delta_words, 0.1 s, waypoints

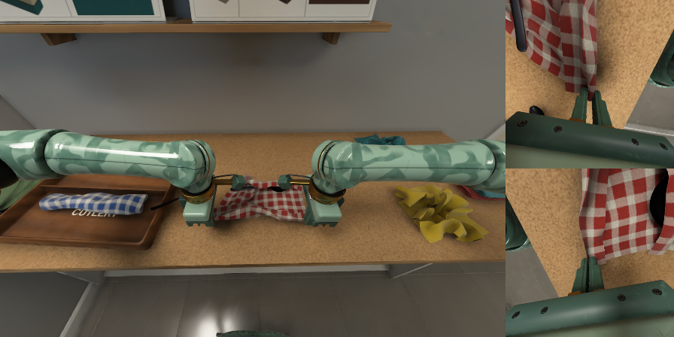R 149 415 215, -2 100 0, 0 0 100, 2. L -114 415 216, -1 100 0, 0 0 -100, 10. Base. Head 0 46. Camera 1267, 0 72 70, 100 0 0

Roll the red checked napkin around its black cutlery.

R right 5 down 4 near 7 tipaway 0 open 1 L left 12 down 5 near 7 tipaway 0 close 2 B500500500 E501497
